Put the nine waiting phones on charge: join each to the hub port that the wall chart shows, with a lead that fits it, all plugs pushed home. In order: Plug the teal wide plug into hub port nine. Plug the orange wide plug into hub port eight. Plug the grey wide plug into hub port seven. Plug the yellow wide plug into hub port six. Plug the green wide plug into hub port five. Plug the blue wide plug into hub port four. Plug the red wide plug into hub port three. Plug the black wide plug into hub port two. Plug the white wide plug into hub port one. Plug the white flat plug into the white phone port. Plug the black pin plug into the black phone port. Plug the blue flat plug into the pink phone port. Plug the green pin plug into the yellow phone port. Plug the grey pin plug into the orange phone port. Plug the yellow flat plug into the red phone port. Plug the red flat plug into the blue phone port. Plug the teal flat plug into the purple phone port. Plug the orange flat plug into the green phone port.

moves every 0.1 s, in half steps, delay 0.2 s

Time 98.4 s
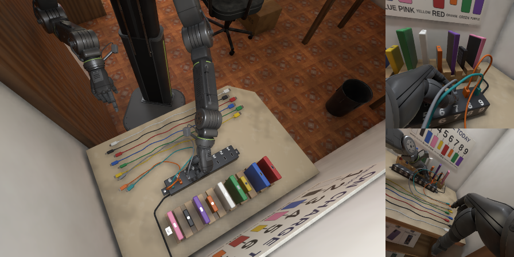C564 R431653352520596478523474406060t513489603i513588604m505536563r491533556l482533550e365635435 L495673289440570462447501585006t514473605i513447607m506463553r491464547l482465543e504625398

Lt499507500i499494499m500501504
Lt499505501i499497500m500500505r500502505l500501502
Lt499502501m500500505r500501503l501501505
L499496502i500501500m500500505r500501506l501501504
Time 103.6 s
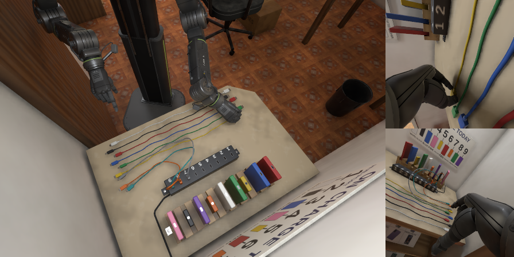C564 R431653352520595478523474406060t513489603i513588604m505536563r491533556l482533550e365635435 L543685353559574533451501587006t512473605i512445606m506464562r492466555l482468550e501633431

Lt502491497i502513496m500500498r500500498l501499499
Lt502488495i503516494m500500497l501499498
L499508504r500500498
L499504504i503517495m500500497r500500498l501500498
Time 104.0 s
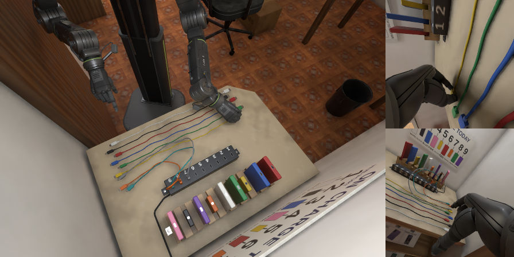C564 R431653352520595478523474406060t513489603i513588604m505536563r491533556l482533550e365635435 L543685353559574532451501587004t512471605i512446606m506463561r492466555l482467549e501633431

L499498504r500500498l500500498
L499486504t501489497m500500497r500500498
L499472504
L499468504t501489497i502514495m500500497r500500498l500500498
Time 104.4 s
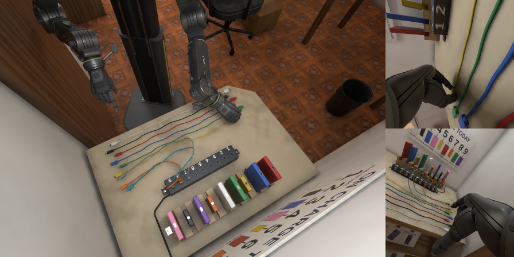C564 R431653352520595478523474406060t513489603i513588604m505536563r491533556l482533550e365635435 L543685353559574533451501587003t512470604i512446606m506463558r492466552l483467547e501633431

L499476502t502492498i501508498r500500498
L499488502t502493498i501507498m500499499l500499498
Lt502492498r500499499l500499500
Lm500500501
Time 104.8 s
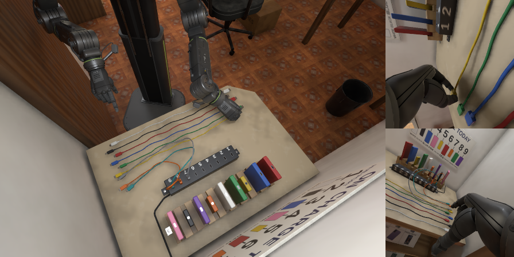C564 R431653352520596478523474406060t513489603i513588604m505536563r491533556l482533550e365635435 L543682353558574533451500587004t512472605i513449606m506463555r492466550l482467545e502633433

Lt501492498r500499500
L498496501499500502500
L501480489493500512500
L502462479486500523500
L502450464480500533500
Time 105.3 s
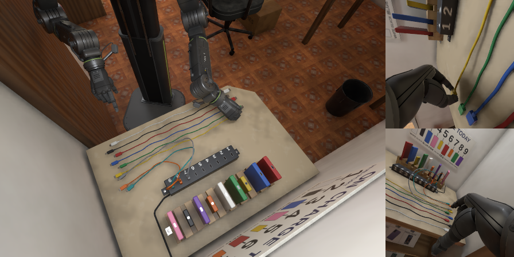C564 R431653352520596478523474406060t513489603i513588604m505536563r491533556l482533550e365635435 L543681353558575533451500587005t512472605i513448606m506463555r492465549l482466545e502632433

L503450458477500538500e525490485
L503454451476500540500
L502460449474500542500
L500464448474500542500m499500501
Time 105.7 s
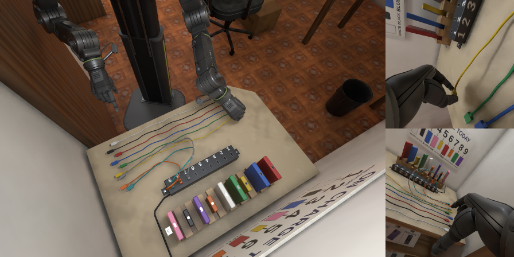C564 R431653352520596478523474406060t513489603i513588604m505536563r491533556l482533550e365635435 L543675347545586526450500587005t512472605i513448606m506463555r492465549l482466545e504632431

L498468449474500542500t501491498
L494472450474500541500
L492474448474500541500t501492498
L486478450474500541500t502491497i501509497
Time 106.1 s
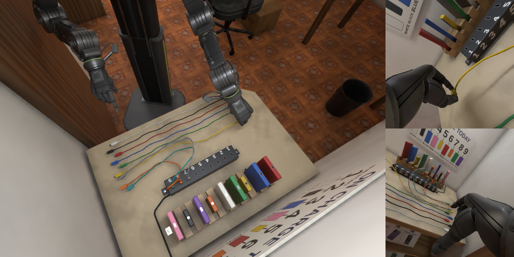C564 R431653352520596478523474406060t513489603i513588604m505536563r491533556l482533550e365635435 L542670338522597513450500587004t512472605i513448606m505463556r492465549l482466545e508630427

L480480450474500541500t502490497i501510497m500500499
L472482452474500542500t501488496i501511496m500500498r500499499l500500499
L466484451474500542500t501492498i501507498
L457488452474500542500m501500500
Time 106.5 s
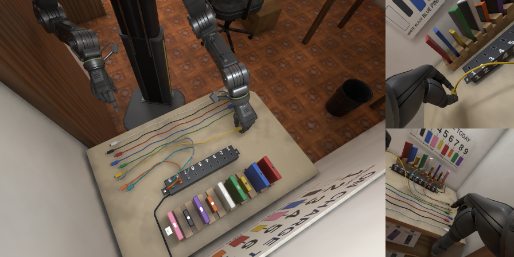C564 R431653352520596478523474406060t513489603i513588604m505536563r491533556l482533550e365635435 L540666328498600498450500587004t513472605i513448606m505463556r492465549l482466545e509629421

L452492453474500541500m500500501r500501501l501500501
L443492454474498541500t501491497i501509497
L437494453474500541500t501490497i501510497
L430498449474500542500t501491497i501509497m500500499r500500499l500500499
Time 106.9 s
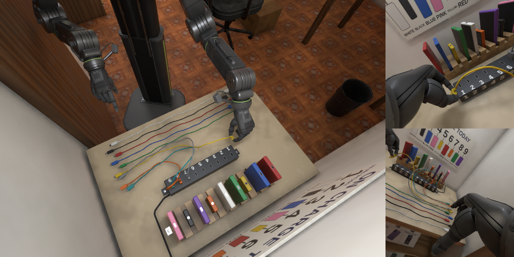C564 R431653352520596478523474406060t513489603i513588604m505536563r491533556l482533550e365635435 L532664319473595485450500587004t512472605i513448606m506463555r492464549l482466544e507629416

L424498444474500542500t501490497i501510497
L417502434476500540500t502489497i502511497
L414502424477500536500t502488496i502512496m500499499r499499499
L418508423483498528500t501486496i502514496l500499499
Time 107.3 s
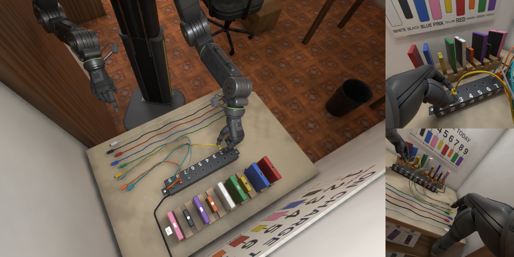C564 R431653352520596478523474406060t513489603i513588604m505536563r491533556l482533550e365635436 L521663310451583472450500587004t512472605i513448606m505463555r492465549l482466544e501630412

L428514429488498518500t501486495m500499499r500499499
L448526446493498510500m500500499
L465532464
L481526485
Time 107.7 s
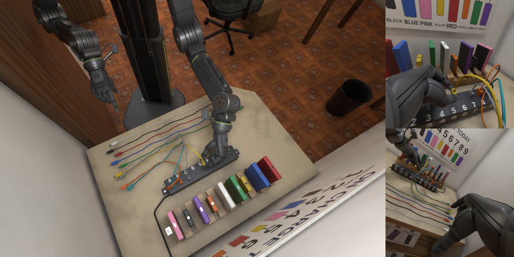C564 R431653352520596478523474406060t513489603i513588604m505536563r491533556l482533550e365635435 L506665297438569463449500586004t512471605i513448606m505462554r491464548l482465543e495629403

L491514496500500500500
Lt502489497i502513496
Lt502493498i502510497
Lt501494499i501508498m500500501r500500501l500501501
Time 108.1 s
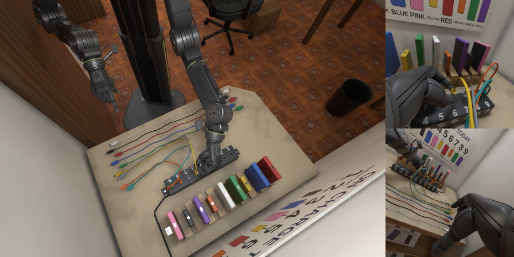C564 R431653352520596478523474406060t513489603i513588604m505536563r491533556l482533550e365635436 L502669292436567462449501586004t512471604i513447606m505462553r492464547l482465543e493628398

Lt501493498m500501502r500501501
Lr500501502l500501502
Lm500500502
hold
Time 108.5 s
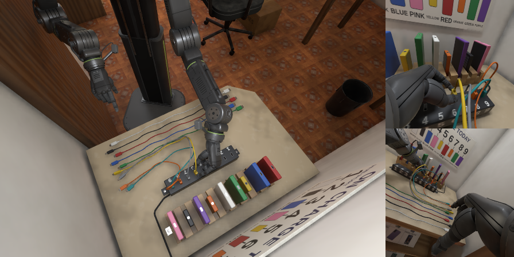C564 R431653352520596478523474406060t513489603i513588604m505536563r491533556l482533550e365635436 L502669292436567462449500586005t512472605i513448606m505463554r492464548l482465544e493628398

hold
hold
hold
hold
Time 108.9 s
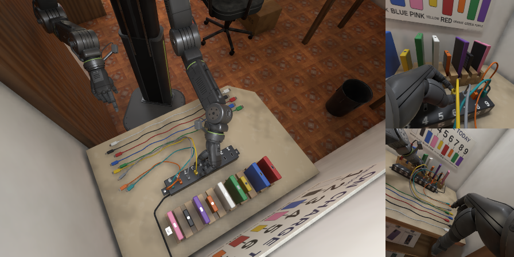C564 R431653352520596478523474406060t513489603i513588604m505536563r491533556l482533550e365635436 L502669292436567462449501586005t512472605i513448606m505463555r492465550l482466545e493628398

L499502502501502498500
L501504502501502496500
L501506502
L499506502501498498500
L497506505502488499500
L495504505502482499500e490510517
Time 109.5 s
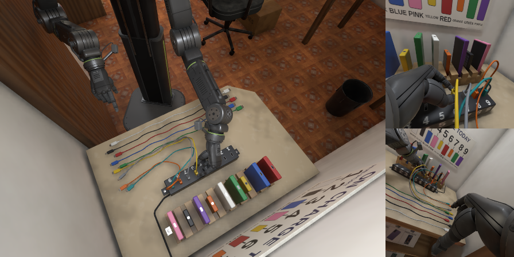C564 R431653352520596478523474406060t513489603i513588604m505536563r491533556l482533550e365635436 L502670292437568463450501587005t512472605i513448606m505463556r492465550l482466545e493628398

L497504505500492500500
L498502501500512500500t500491497i501509497
L502504499500526500500t500490497i502511497r500500499
L501502498500530500500t500489496i502512496m500500499l501499499
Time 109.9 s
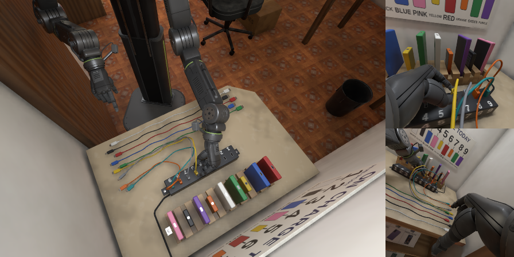C564 R431653352520595478523474406060t513489603i513588604m505536563r491533556l482533550e365635436 L502671292440569459444500583004t513472605i513448606m505463556r492465550l482466545e492629399

L501502502500512500500t500488496i502513496m500500498r500499498
L499502504500492500500t501487496i502514496l500499498
L497502505500486500500m500500498
hold
